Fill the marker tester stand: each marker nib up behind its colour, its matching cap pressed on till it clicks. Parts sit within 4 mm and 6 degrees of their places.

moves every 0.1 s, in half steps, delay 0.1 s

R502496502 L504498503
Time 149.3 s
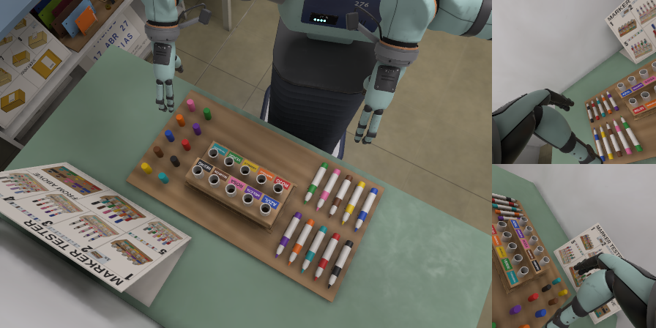C571 R459667352500600500480500402080t513490603i518589604m503590605e434624444 L553648325500600500520500598080t513510603i518411604m503410605e632608340

B501503495
B502509483
B505518467
B508526452
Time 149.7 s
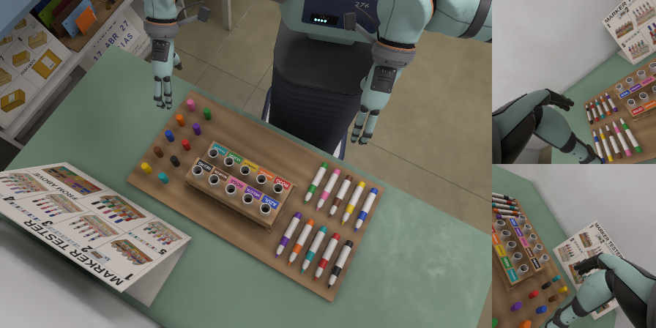C571 R458667355501600500476500403080t513490603i518589604m503590605e436624446 L551648324500600500523500597080t513510603i518411604m503410605e632608337

R510496498 L509498497 B509532441
B510535435
B511536434
B511534437
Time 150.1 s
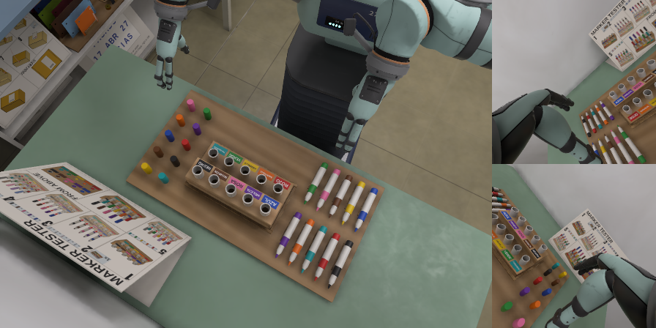C571 R460667367500600500459500409080t513490603i518589604m503590605e452624460 L545648320500600500541500591080t513510603i518411604m503410605e627608320

B509529445
B506523458
B504515473
hold
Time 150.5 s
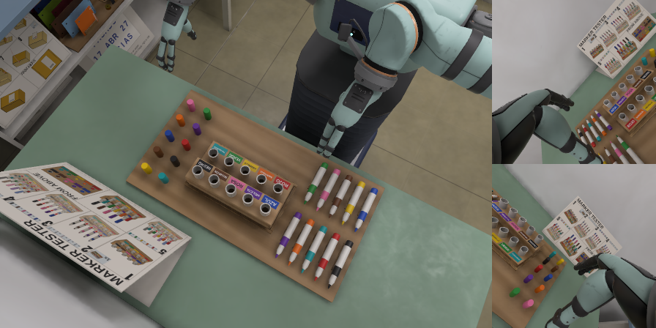C571 R461667377500600500446500416080t513490603i518589604m503590605e470624472 L539648317500600500554500584080t513510603i518411604m503410605e619608304

hold
hold
hold
hold
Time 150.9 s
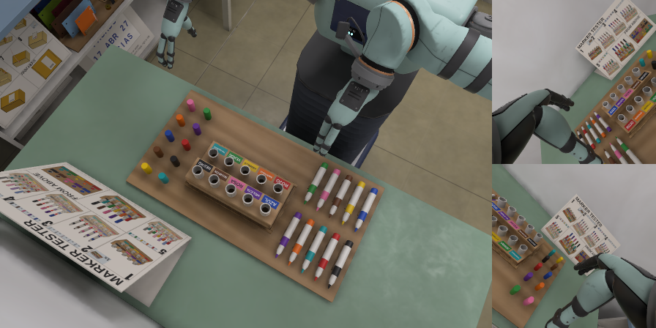C571 R461667379501600500445500416080t513490603i518589604m503590605e472624473 L538648318500600500555500584080t513510603i518411604m503410605e618608302

hold
hold
hold
L502498500m500501500
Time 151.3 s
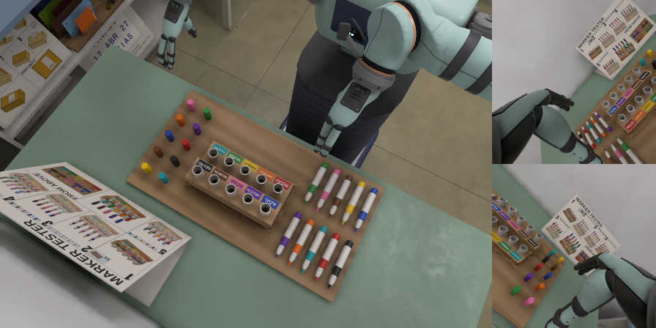C571 R461667378500600500445500416080t513490603i518589604m503590605e472624473 L538648318500600500555500584080t513510603i518411604m503410605e618608302

L505506495500506502500t500494501i500506501m500506500
L508516485500512502500t500489501i500511501m500512500
L513530468500522502500t500488501i500512501m500512500
L515544456499530504500t500488500i500511500m500512500
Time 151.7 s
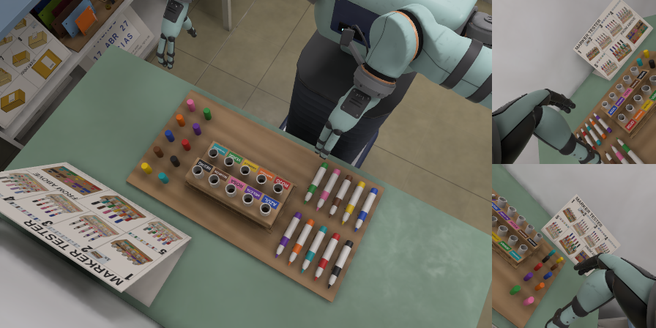C571 R461667378500600500445500416080t513490603i518589604m503590605e472624473 L539651315499600500560500580071t513503605i518420606m503419605e619611300

L517552452499534506500t500489500i500511500m500512500
L518554450499536506500t500488500i500511500m500512500
L516554448499538506500t500488500i500511500m500512500
L516554450497538506500t500493500i500507500m500504500
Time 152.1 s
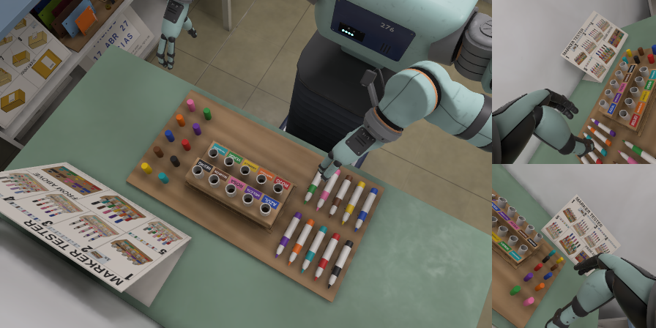C571 R461667378500600500445500416080t513490603i518589604m503590605e472624473 L542663304496600500579503561043t513489605i518433606m503433605e630628293

L516554450497538506500i500503499m500501499
L516556450499538504500t500501500i500503500m500502500
L516556448499536504500t500496500i500503500m500504500
L516556448499536506500t500497499i500502500m500501500
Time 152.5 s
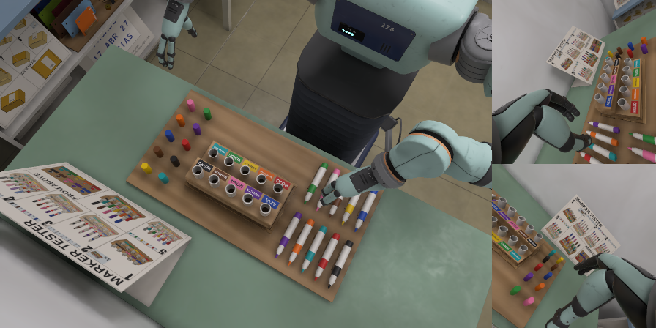C571 R461667378500600500445500416080t513490603i518589604m503590605e472624473 L545676293493600501593507536033t513484605i518439605m504438605e642643291

L516556450499538506500t500492499i500505499m500502500
L516556450497538506500t500499500i500501500m500500501
L515556452497538506500t500497500i500503500m500502500
L515556452497538506500t500501501i500498501
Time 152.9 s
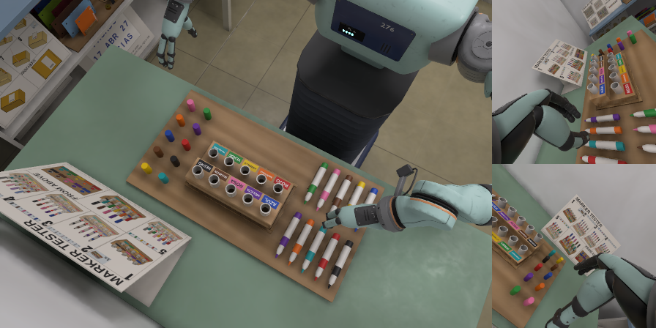C571 R461667378500600500445500416080t513490603i518589604m503590605e472624473 L548689281489599503599511508026t513479604i518442605m504440606e647654292

L515556452497538504500t500501500i500499500
L513556451497538504500
L513558453497536506500
L513558453497536506500
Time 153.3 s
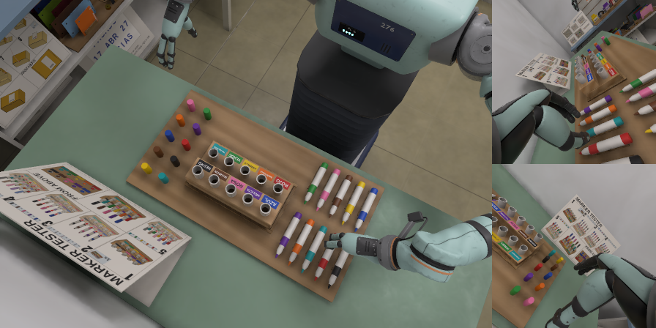C571 R461667378500600500445500416080t513490603i518589604m503590605e472624473 L551702270487599506597514479026t513480604i518442605m504441605e645665292

L512556457497536504500
L510554463497534504500
L508540473498524502500
L506524485496516501500
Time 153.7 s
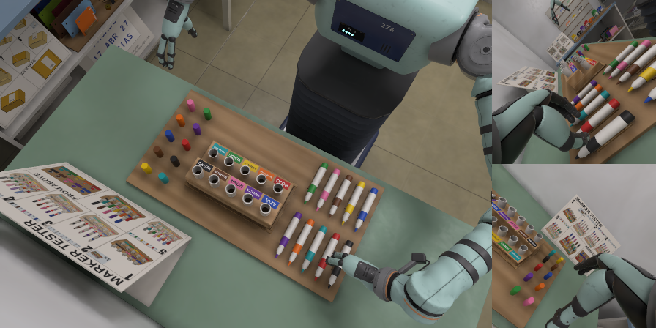C571 R461667378500600500445500416080t513490603i518589604m503590605e472624473 L553715261485598510588518455026t513480604i518442605m504441605e635675292

L503510494
hold
hold
hold
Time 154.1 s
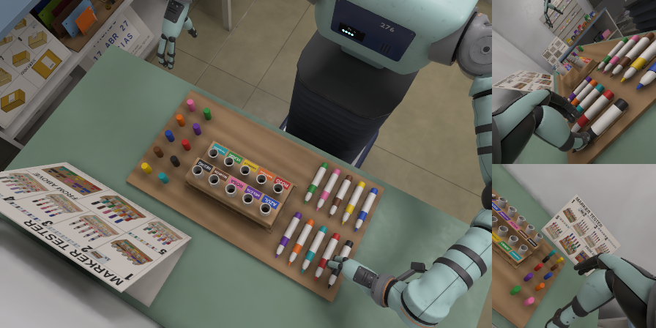C571 R461667378500600500445500416080t513490603i518589604m503590605e472624473 L553717260485598509585518451026t513480604i518442605m504441605e631676292

hold
hold
L504494503
hold
hold
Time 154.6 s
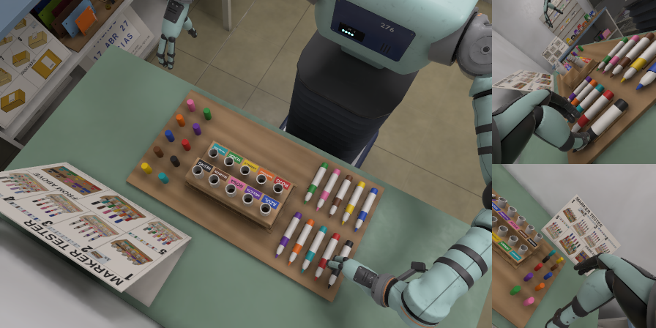C571 R461667378500600500445500416080t513490603i518589604m503590605e472624473 L554717260485598509585517451026t513480604i518442605m504441605e632676292

hold
L500506502
L500518502
L500528500500502500500
L500532500
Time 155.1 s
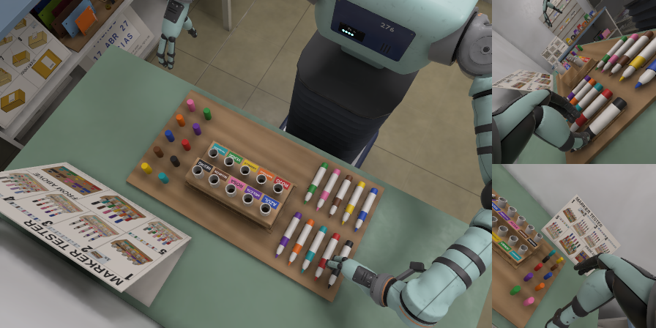C571 R461667378500600500445500416080t513490603i518589604m503590605e472624473 L553719260485598509585518451026t513480604i518442605m504441605e631677292

L502526502
L502516502
L502506500
hold
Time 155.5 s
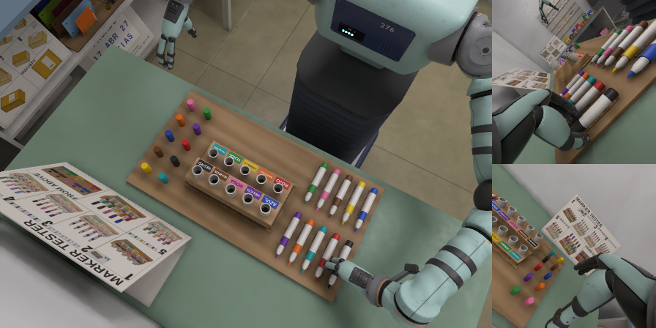C571 R461667378500600500445500416080t513490603i518589604m503590605e472624473 L553725260485598509585518450026t513480604i518442605m504441605e629680293

hold
hold
Lt500496500i500505500m500505500
hold
Li500505500m500505500
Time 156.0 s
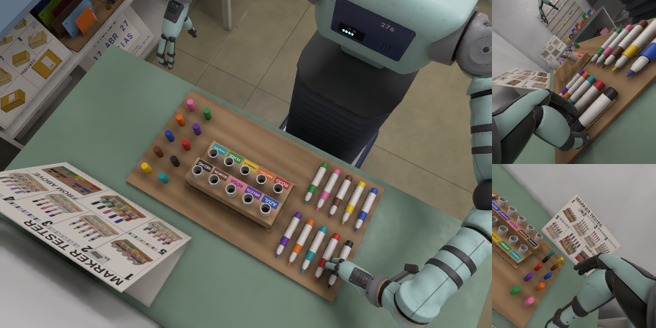C571 R461667378500600500445500416080t513490603i518589604m503590605e472624473 L553725260485599509585517450025t513479604i518442605m504442605e629680293

L499500504502500500500t499496500i500505500m500505500
Lt499496500i500499500m500499500
L502500502t500496500i500499500m500499500
Lt500495500
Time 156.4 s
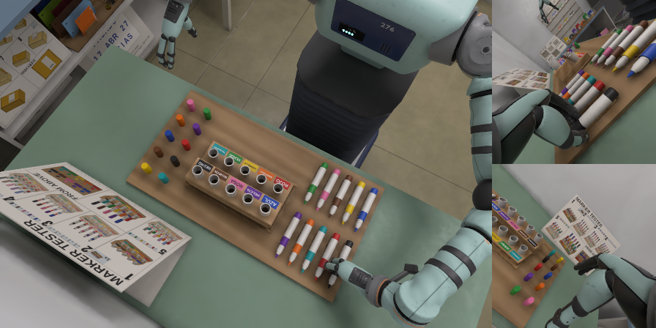C571 R461667378500600500445500416080t513490603i518589604m503590605e472624473 L553725260485598509585517450017t513477604i518447606m504446605e629680293

Lt500495500
Lt500495500
Lt500494500
Lt500497499i500502499m500501499
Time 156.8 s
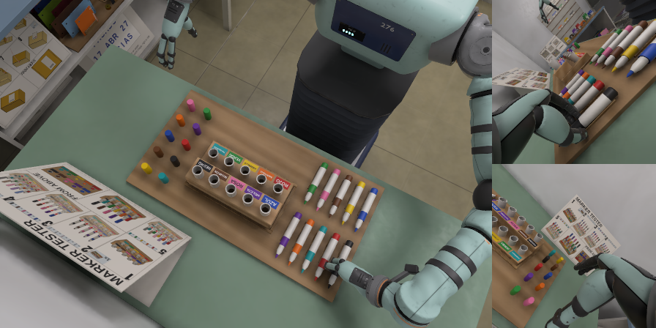C571 R461667378500600500445500416080t513490603i518589604m503590605e472624473 L554725260485598509585517450016t513474605i518445606m503445605e629680293

Lt500493498i500505499m500503499
Lt501492497i500506498
Li500505499
L499494504
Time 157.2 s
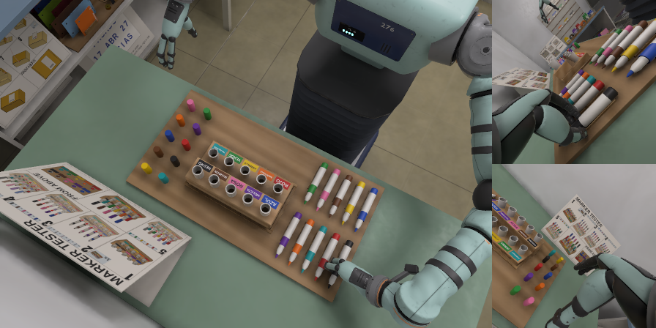C571 R461667378500600500445500416080t513490603i518589604m503590605e472624473 L553725260485598509585517450014t513473605i518446605m503446605e629680293

L497484506496500501500
L490468513489498504500
L478450523482498510500
L464440535478498513500
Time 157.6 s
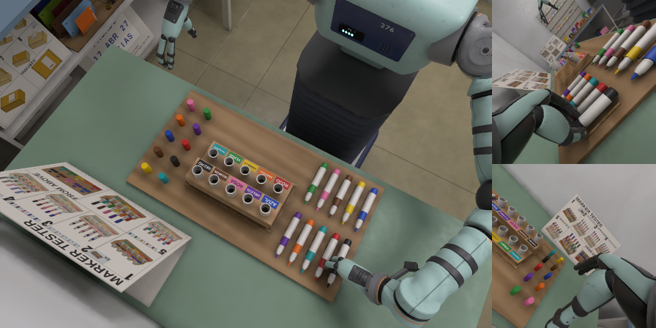C571 R461667378500600500445500416080t513490603i518589604m503590605e472624473 L552722261484599505585517450014t513472604i518446605m503446605e632679293

L453438546471498516500
L444442550469498518500
L441446554469498518500
L439450554469498518500e491488495
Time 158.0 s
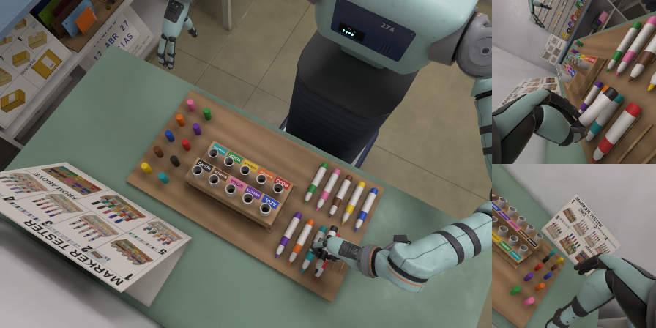C571 R461667378500600500445500416080t513490603i518589604m503590605e472624473 L541710269474595484584515448014t513472604i518446605m503446605e636677293

L437454553467500517500e481490495
L437454555467500517500e468500495
L437456555469498518500
L435460555469498518500
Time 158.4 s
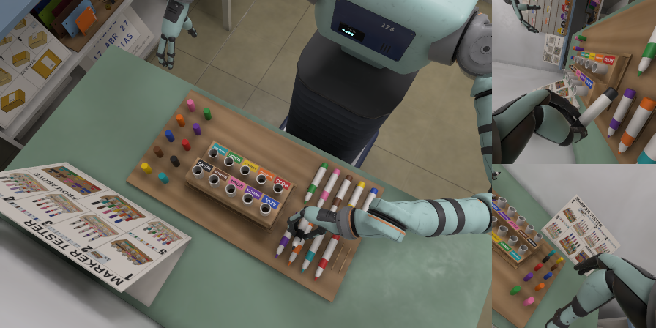C571 R461667378500600500445500416080t513490603i518589604m503590605e472624473 L527699280463584462583512446014t513472604i518446605m503446605e633675291

L433460557467498517500
L435462557467498517500
L433464555467498517500
L431468554467498517500
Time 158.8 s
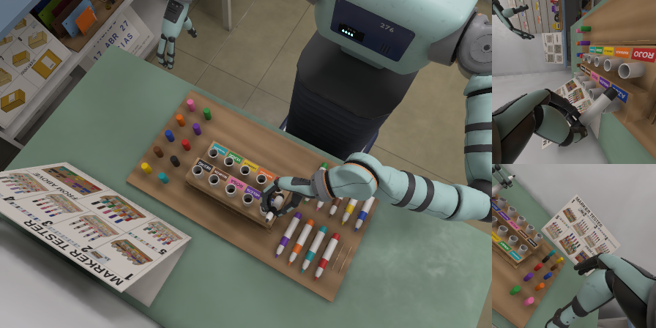C571 R461667378500600500445500416080t513490603i518589604m503590605e472624473 L511691291454567442583509444014t513472604i518446605m503446605e620678292

L431472554467498517500
L431474554465498517500
L429478554465496517500
L428484552467496517500
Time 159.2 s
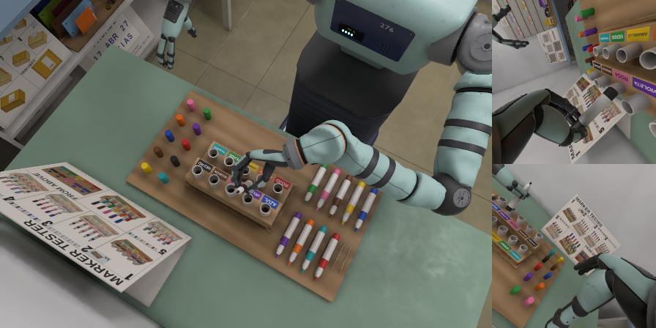C571 R461667378500600500445500416080t513490603i518589604m503590605e472624473 L495684303448545428582505444014t513472604i518446605m503446605e602684297

L428488552467498517500
L428498550467498515500
L429510544467498515500
L442516534472498512500
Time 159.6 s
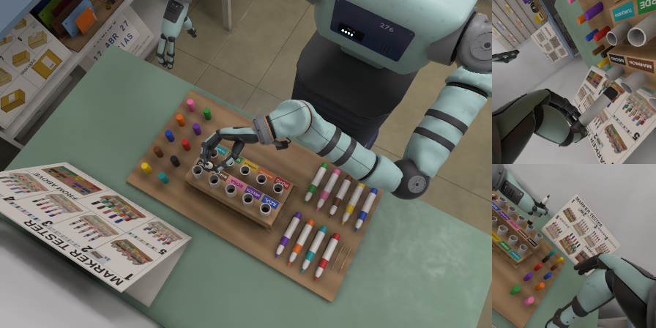C571 R461667378500600500445500416080t513490603i518589604m503590605e472624473 L478681314445519419583502444014t513472604i518446605m503446605e586689308

L462516523480498509500
L480512511489500504500
L493506503496500501500
hold
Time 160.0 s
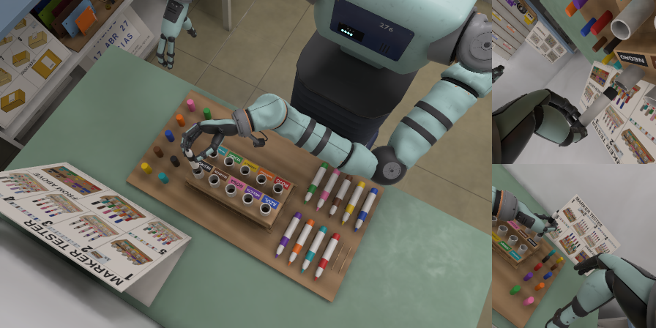C571 R461667378500600500445500416080t513490603i518589604m503590605e472624473 L468683319445503416584500445014t513472604i518446605m503446605e578692316

hold
hold
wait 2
L504498499
hold
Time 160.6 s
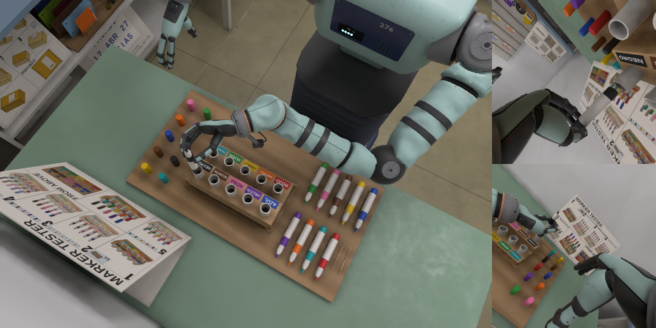C571 R461667378500600500445500416080t513490603i518589604m503590605e472624473 L468684319445502416584500445014t513472604i518446605m503446605e578692316

L504496499
hold
Lt500494498i499505498m500503499
hold
L506500503498500500500
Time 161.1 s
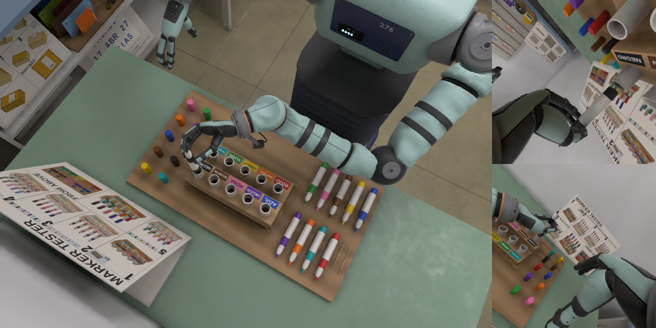C571 R461667378500600500445500416080t513490603i518589604m503590605e472624473 L468684319445503416584500445014t513472604i518446605m503446605e578692316

L508506503496500499500
L508512503
L504514501
L502508500
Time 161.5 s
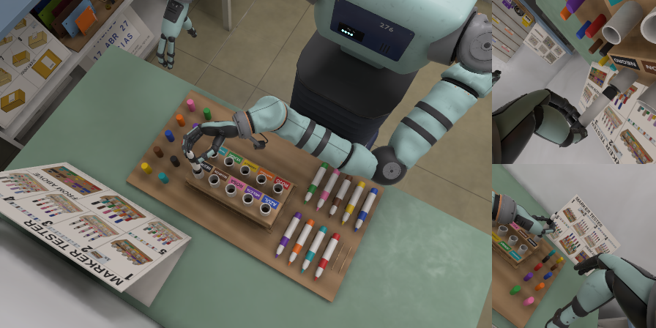C571 R461667378500600500445500416080t513490603i518589604m503590605e472624473 L469686319445501416584498445014t513473604i517447605m503446605e579693316

hold
hold
L504496501
L504498501
L504510501
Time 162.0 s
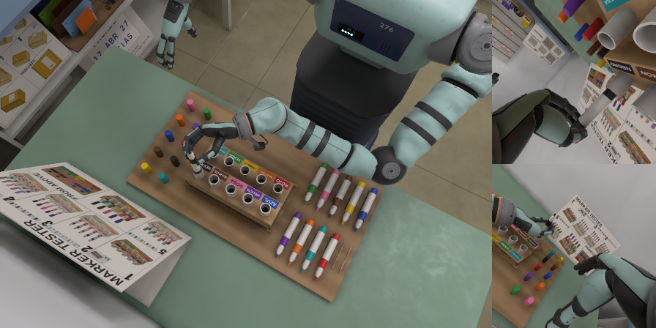C571 R461667378500600500445500416080t513490603i518589604m503590605e472624473 L469687319445501416584498445014t513473604i517447605m503446605e579694316

L502524500
L502528500
L502522502
L504510503
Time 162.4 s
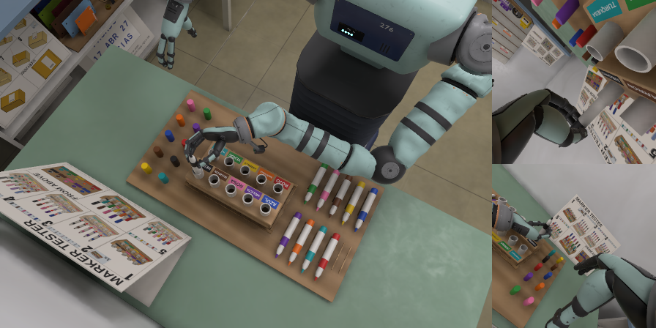C571 R461667378500600500445500416080t513490603i518589604m503590605e472624473 L469693319445501416584498445014t513473604i517446605m503446605e580696317

L504502501
hold
hold
Lt500495499i500503500m500502500
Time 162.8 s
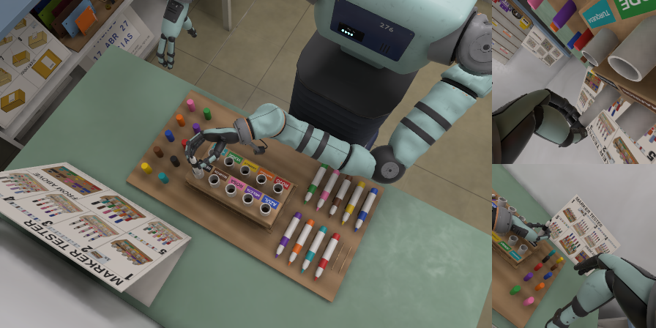C571 R461667378500600500445500416080t513490603i518589604m503590605e472624473 L469694319445501416584498445014t513473604i517447605m503446605e581697318

L502498500t500498500i500501500m500501500
Lt500501500i500499500m500499500
L504498503t500501500
L509496507t500502500i500498500m500498500
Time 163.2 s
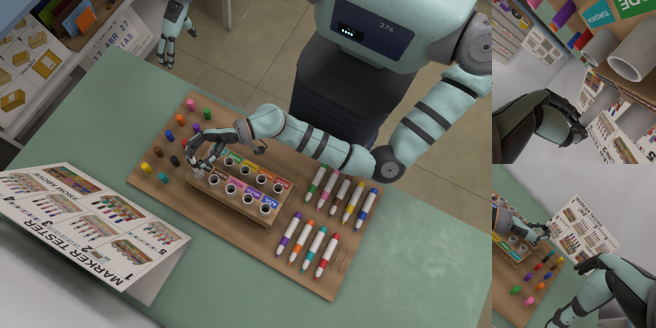C571 R461667378500600500445500416080t513490603i518589604m503590605e472624473 L469694319445501416584498445016t512474605i517445605m503445605e580697318

L516492515t500502500i500497500m500497500
L532488519509502495500t500503500i500496500m500496500
L547486521518504490500t500504500i500498500e525502481
L565488512524506487500t500504500e539502471
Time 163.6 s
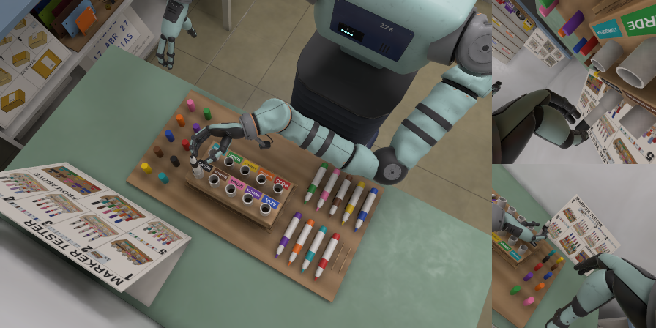C571 R461667378501600500445500416080t513490603i518589604m503590605e472624473 L473693323444507417583499444022t512477605i517442605m503442605e582698318

L575492501528506486500e549502467
L578498491533506483500
L579502486533506481500i500499500
L580504482533506481500
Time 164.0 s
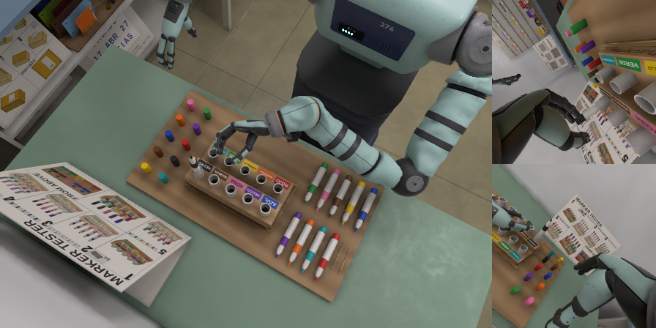C571 R461667378500600500445500416080t513490603i518589604m503590605e472624473 L489693323442531424580502440026t512480605i517442605m503441605e593699311

L578504479533504481500
L578506477533502481500
L578508477533502481500
L577510475533504481500
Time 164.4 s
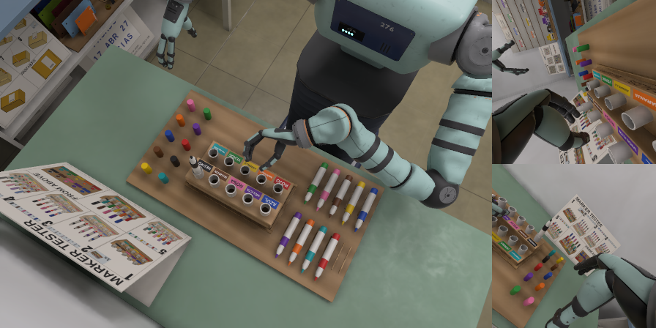C571 R461667378501600500445500416080t513490603i518589604m503590605e472624473 L506696319446556437579506439026t512480605i517441605m503441605e607696303

L575510473533502481500
L575512473534502479500
L575514473535502479500
L575516473535500481500
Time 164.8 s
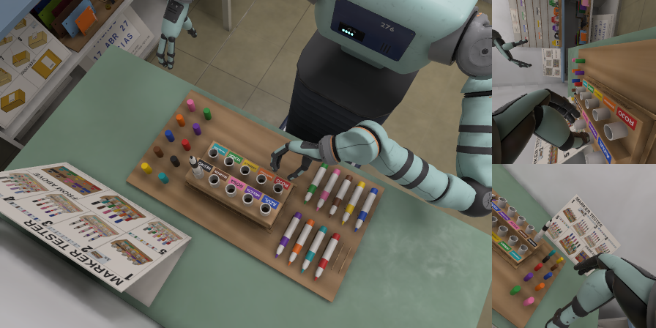C571 R461667378500600500445500416080t513490603i518589604m503590605e472624473 L522700314455577455578510439026t512480605i517441605m503441605e623690297

L575518473533500481500
L573520470534498479500
L571522470534498479500
L571524472535498481500
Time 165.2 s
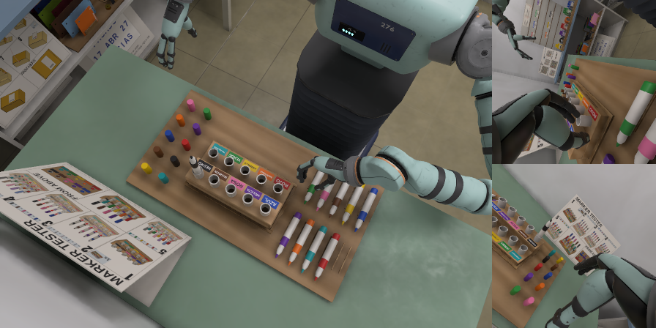C571 R461667378500600500445500416080t513490603i518589604m503590605e472624473 L539705309467591476581513442026t512480605i517441605m503441605e639682295

L569528474535496481500
L562534475533496483500
L554536478531498484500
L539530486522498487500
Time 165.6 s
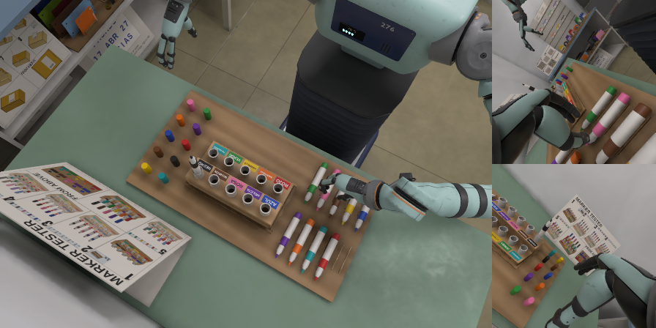C571 R461667378500600500445500416080t513490603i518589604m503590605e472624473 L553713304480598500584517448026t512480605i517441605m503441605e651678297

L524520491513498492500
L513508496507498497500
hold
L502498502
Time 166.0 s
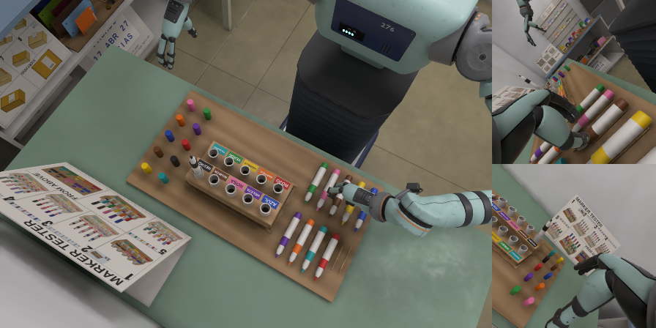C571 R461667378500600500445500416080t513490603i518589604m503590605e472624473 L558717303484598509585518451026t512480605i517441605m503441605e654679299

hold
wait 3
L500498502
hold
hold
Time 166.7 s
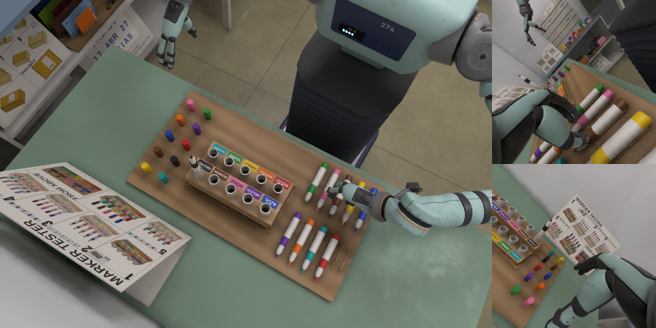C571 R461667378500600500445500416080t513490603i518589604m503590605e472624473 L557717303485598509585518451026t512480605i517441605m503441605e654679299

hold
L502506502500500498500
L502518502
L502526500
L502530500
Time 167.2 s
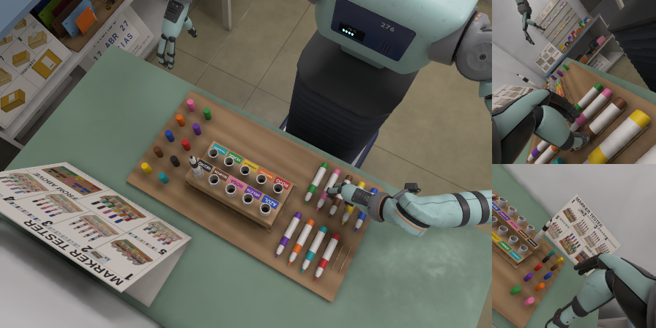C571 R461667378500600500445500416080t513490603i518589604m503590605e472624473 L557719303485599509585517451026t512480605i517441605m503441605e654680299

L500526502
L502516502
L502506500
L502502500
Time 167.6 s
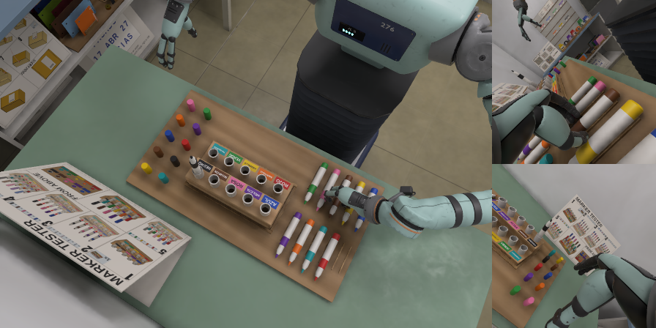C571 R461667378500600500445500416080t513490603i518589604m503590605e472624473 L557725303485599509585517451024t512478604i517441605m503441605e653683300

Lt501503500
Lt501504500
Lt500499500i500502500m500503500
Lt500497501i500504500m500505500
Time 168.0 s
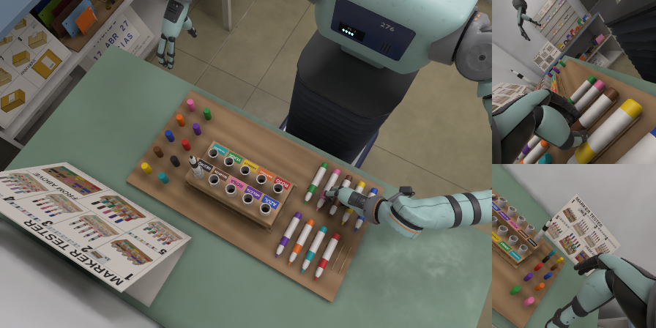C571 R461667378500600500445500416080t513490603i518589604m503590605e472624473 L557725303486599509585517451024t513477604i517441605m503441605e653683300

Li500504500m500505500
Lt500497500i500504500m500505500
Lt500495500i500504500m500505500
Lt500495500i500504500m500501500
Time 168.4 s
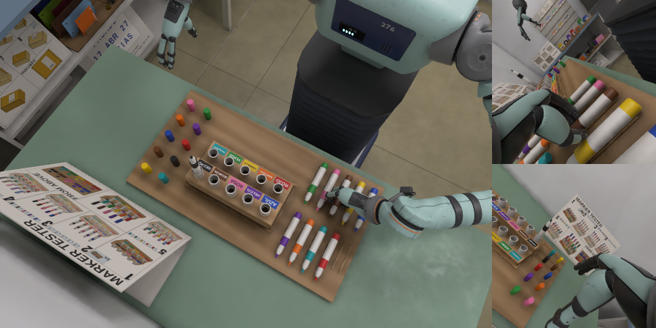C571 R461667378500600500445500416080t513490603i518589604m503590605e472624473 L558725303486599509585517451016t513475605i517445605m503446606e653683300

Lt500499500i500501500m500501500
Lt500495498i500502499m500503499
Lt501493497i500503498m500504498
L500490502498500502500i500504499
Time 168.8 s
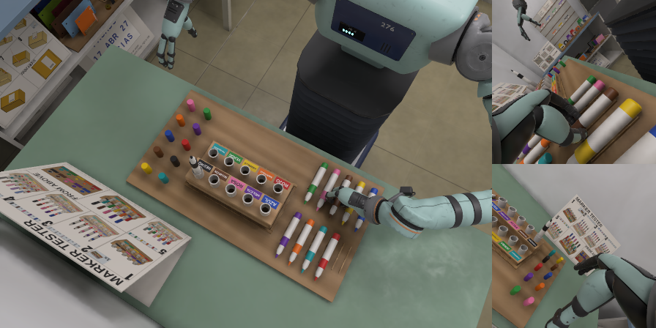C571 R461667378500600500445500416080t513490603i518589604m503590605e472624473 L557725303486599509585517451015t513474605i517446605m503447606e653683300

L497478504495498503500t501492498i500505499m500505498
L487462506487496506500
L476450511480496511500t500493498m501504499
L463448515474494514500
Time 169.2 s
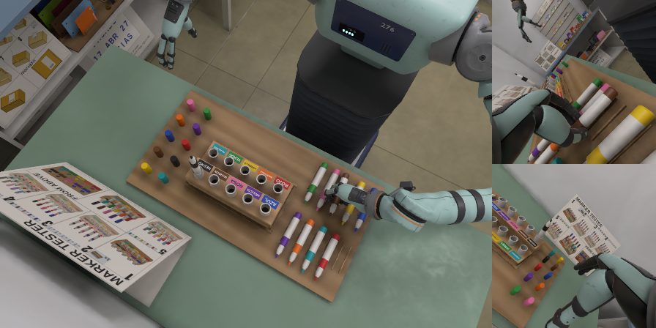C571 R461667378500600500445500416080t513490603i518589604m503590605e472624473 L555720303482598501586516451013t513474604i518447605m503448605e654681299

L453450517469494516500
L447452516467494515500
L445454516467494515500e451514489
L443456518467494515500
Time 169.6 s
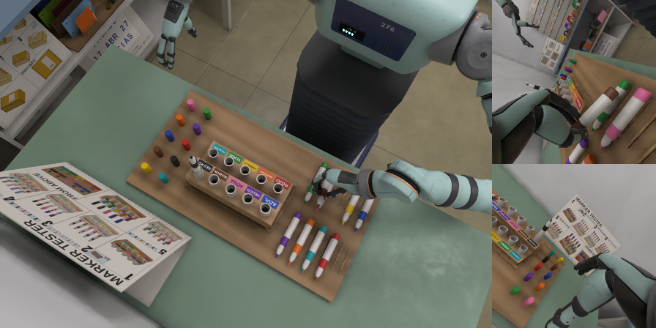C571 R461667378500600500445500416080t513490603i518589604m503590605e472624473 L544709305472593478586514451014t513474604i518447605m504448605e648680297

L441460517467494515500
L439462517465496515500
L439462517465498515500
L439462517465498517500
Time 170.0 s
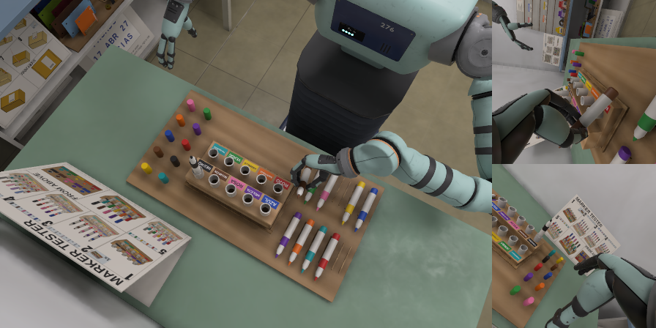C571 R461667378500600500445500416080t513490603i518589604m503590605e472624473 L530701308464581454587511451014t513474604i518447605m504448605e635684295

L439466517465498515500
L437468517465498515500
L435472515465498515500
L435472515465498515500
